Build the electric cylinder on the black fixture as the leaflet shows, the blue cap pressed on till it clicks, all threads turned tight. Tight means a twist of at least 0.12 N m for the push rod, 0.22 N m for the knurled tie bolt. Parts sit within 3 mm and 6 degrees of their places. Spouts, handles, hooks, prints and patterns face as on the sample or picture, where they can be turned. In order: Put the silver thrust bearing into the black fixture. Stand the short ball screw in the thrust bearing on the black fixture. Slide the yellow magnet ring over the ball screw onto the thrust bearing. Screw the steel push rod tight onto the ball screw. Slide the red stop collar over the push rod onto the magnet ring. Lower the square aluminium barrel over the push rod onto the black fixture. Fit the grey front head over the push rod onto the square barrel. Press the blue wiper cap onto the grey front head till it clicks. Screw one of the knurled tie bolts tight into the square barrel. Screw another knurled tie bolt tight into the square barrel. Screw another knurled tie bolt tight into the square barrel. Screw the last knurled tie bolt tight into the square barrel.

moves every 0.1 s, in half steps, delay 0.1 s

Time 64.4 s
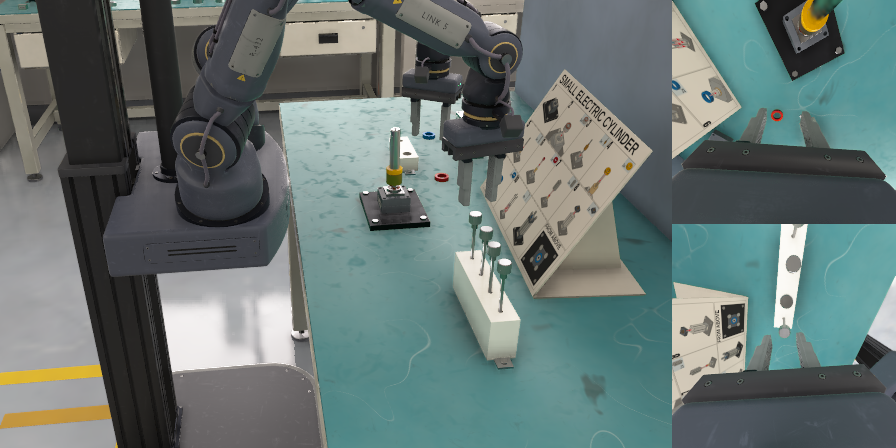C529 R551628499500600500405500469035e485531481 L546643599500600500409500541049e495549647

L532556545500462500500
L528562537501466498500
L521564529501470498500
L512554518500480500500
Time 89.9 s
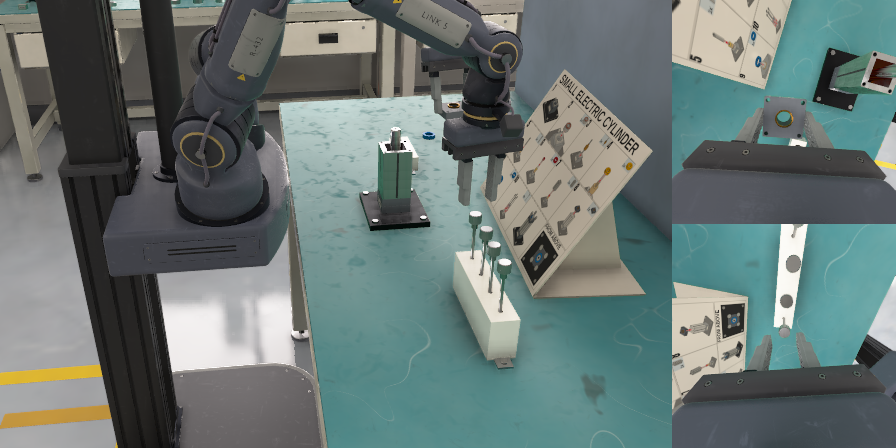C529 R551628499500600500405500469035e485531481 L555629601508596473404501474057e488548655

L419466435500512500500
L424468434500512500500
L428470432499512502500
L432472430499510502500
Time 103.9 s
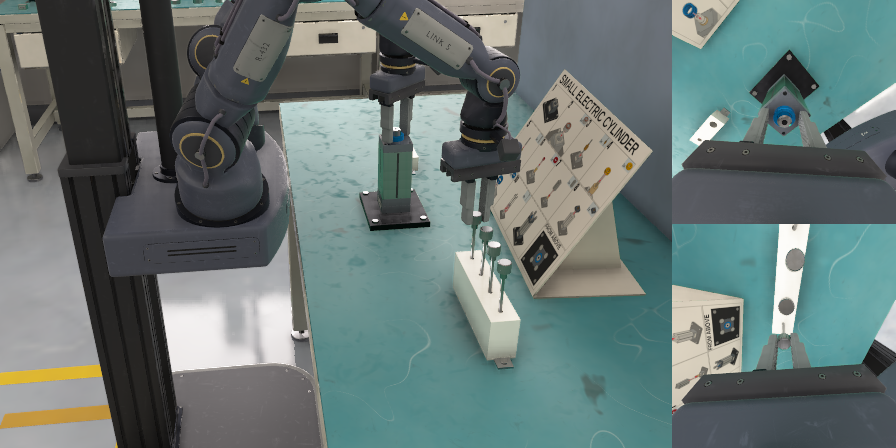C529 R551637498500600500405500469018e489534481 L526632573500600499433499426043e487535630

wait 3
R497486500 L497486500
R497470500 L497472500
R497448500 L498460503
R499432502 L496460509
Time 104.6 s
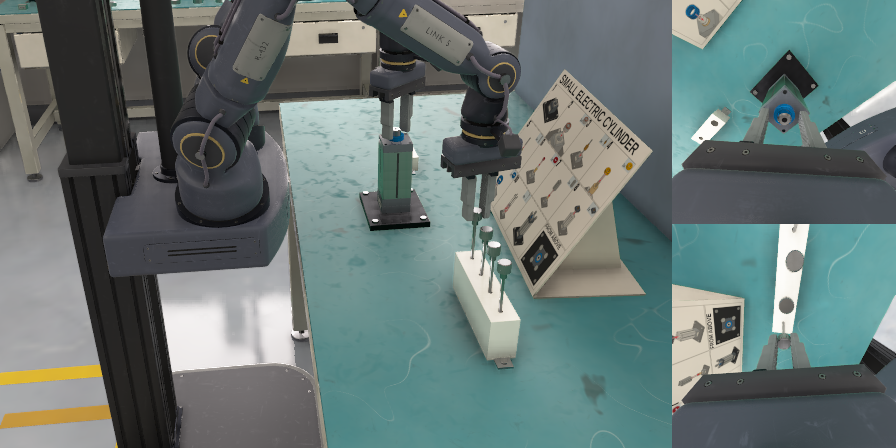C529 R551635498500600500405500469018e487533481 L526630573500600500433499426043e486534631

R498426503498496499500 L488468531
R497428508500492500500 L481478555500498500500
R491430526500484500500 L473482579
R486434547500472500500 L470484594500498500500
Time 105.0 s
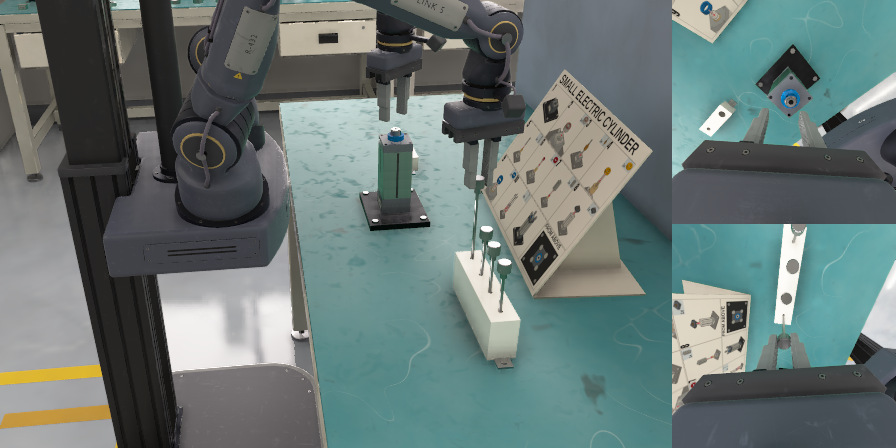C529 R551620499500600500406500467018e481529482 L524622579500600499433500426043e479531635

R481446572500462500500 L468484600502496501500
R476460589500458500500 L468484600502496501500
R474468599500454500500 L470484601
R471470602500450500500 L467484602500496500500
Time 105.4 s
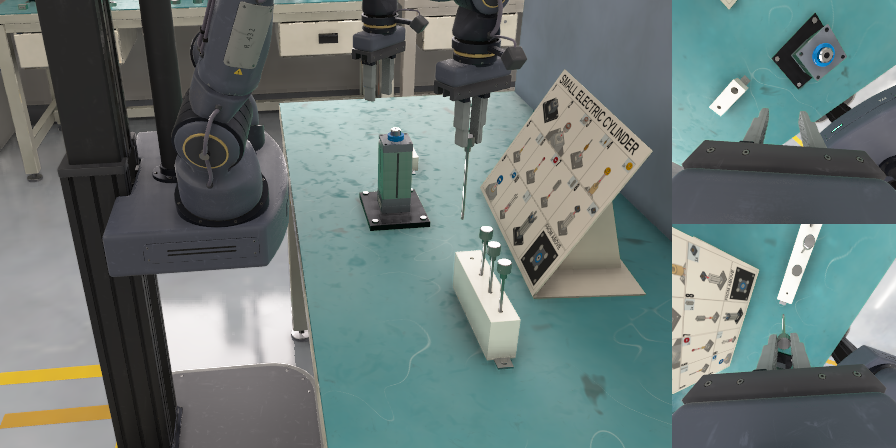C529 R548608513500600500417500444018e478527484 L518619599500600500435500424043e462526643

R473472604500446500500 L466484599
R473472604500444500500 L468484600500496500500
R473474604500446500500 L469486598
R473474604502446501500 L470486594503498500500
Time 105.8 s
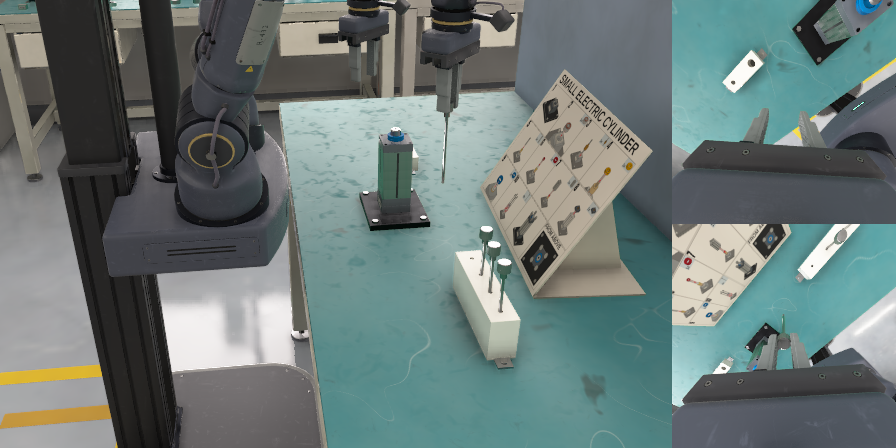C529 R542602534500600499445500417018e481527488 L511616621500600499437499422043e444523645

R471472602502446501500 L474496577503498500500
R471472602500448500500 L481508555
R474474599501452498500 L489520529
R474476599503456500500 L495522511
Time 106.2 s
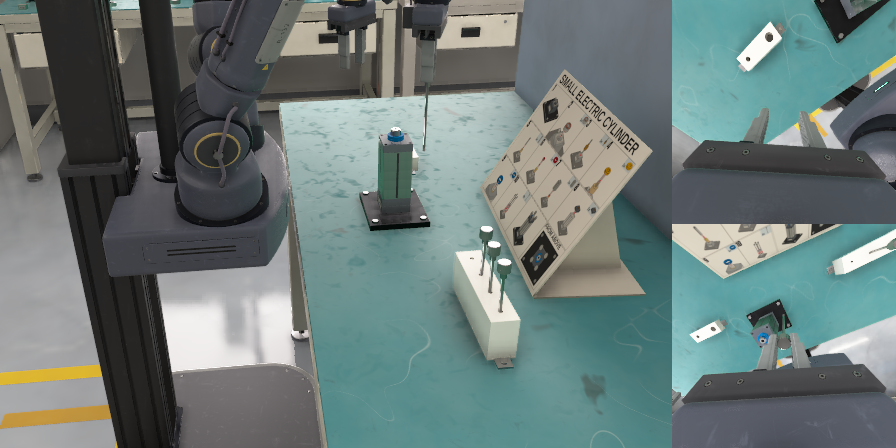C529 R536597557500600499481499402018e488528496 L506615637500600500438500422043e435522642

R477484587502464501500 L498514499
R478496575500470500500
R484510550500482500500
R491518526501492498500
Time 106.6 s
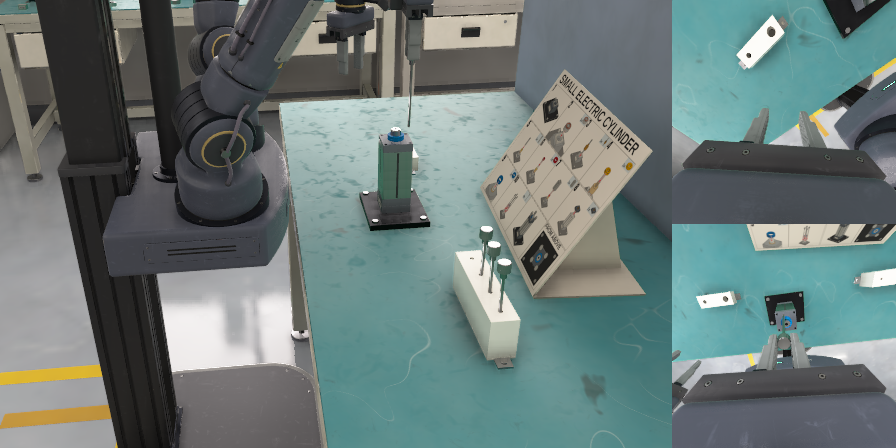C529 R531594576500600500510500400018e496531507 L505619639500600500438500422043e437522643

hold
R498504499
hold
hold
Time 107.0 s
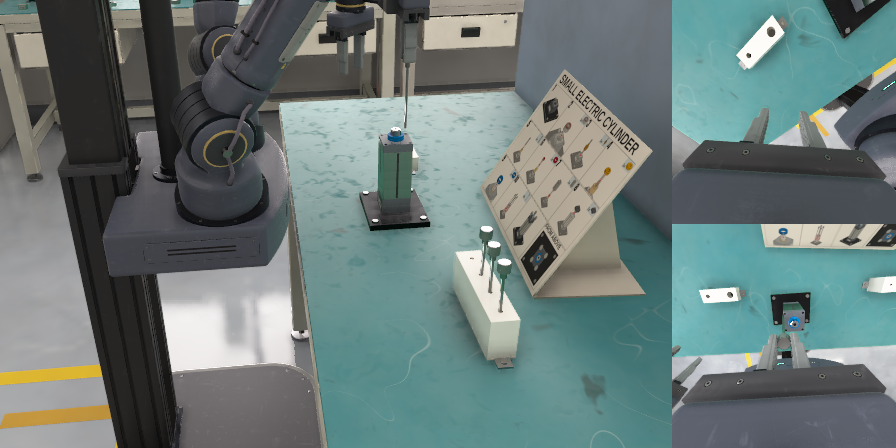C529 R531596580500600500514500401018e497532509 L505618639500600500438500422043e436522643

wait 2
R498498496
L498500499
R498498496
hold
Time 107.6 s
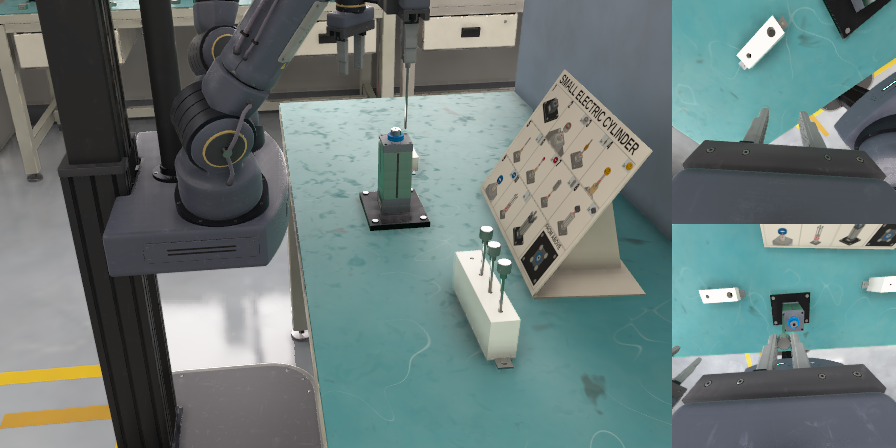C529 R531596579500600500513500401018e497532509 L506619639500600500438500422043e437522643

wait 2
R497500498
R497504498
R497506498498500499500
R498508499
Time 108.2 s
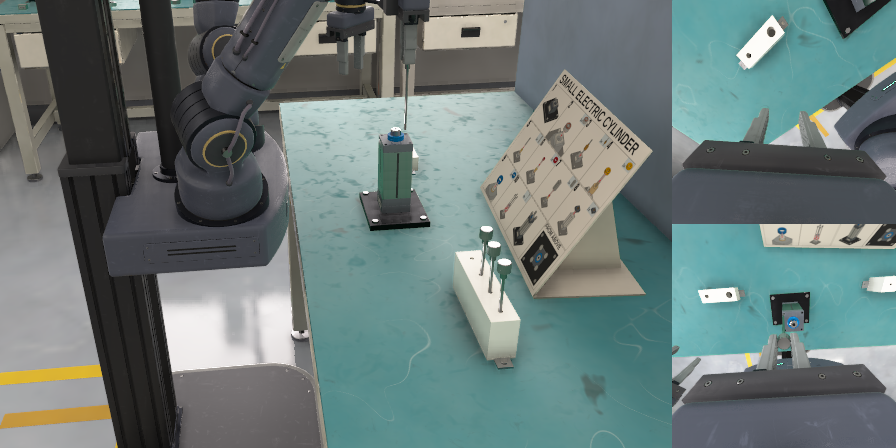C529 R531597579500600500513500401018e497532509 L506619639500600500438500422043e437522643

R498508499
R497508498
R497508498
R498508499
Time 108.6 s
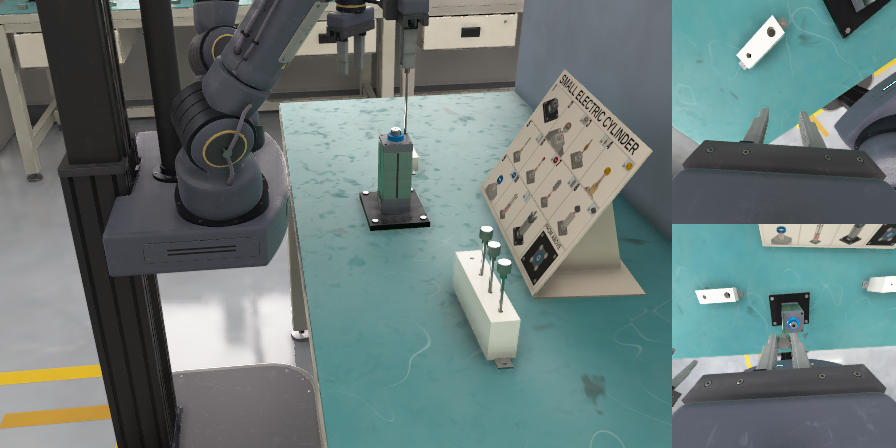C529 R530599579501600499513499401018e497532509 L506619639500600500438500422043e437522643

R498508499
R498508499
R498508499
R497510498
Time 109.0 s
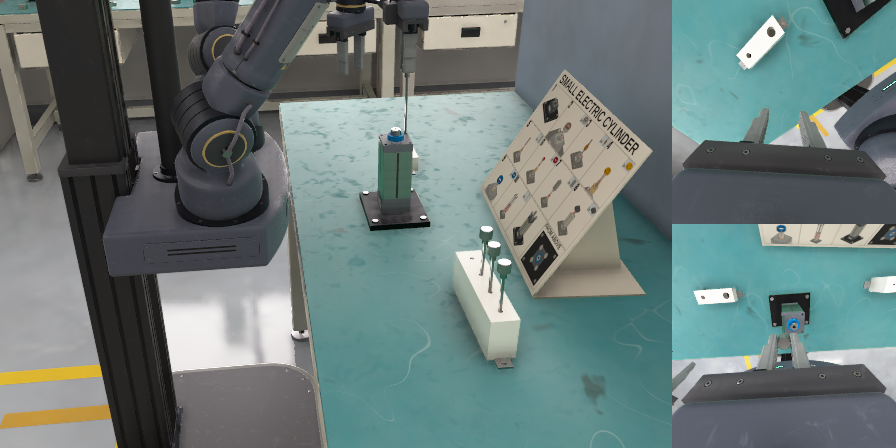C529 R530601579501600499513499401018e498532509 L506619639500600500438500422043e437522643

R497508498
R500508497
hold
R498502499
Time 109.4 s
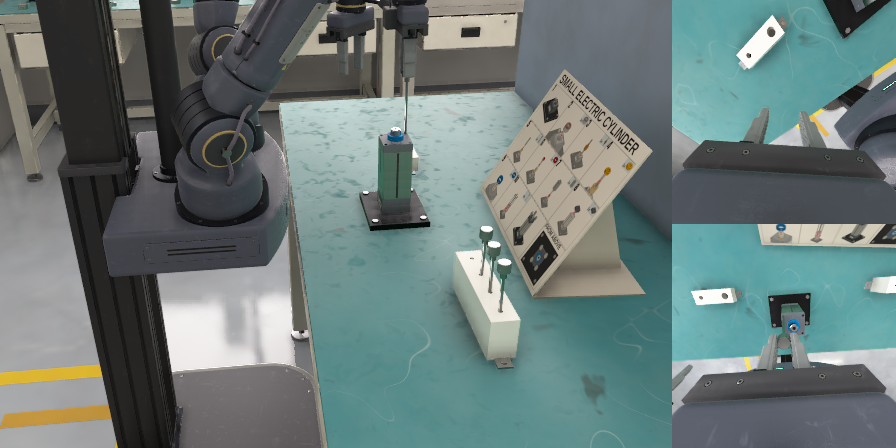C529 R531603579501600499513499401018e498533509 L506619639500600500438500422043e437522643

hold
hold
hold
R497510498
R497524498
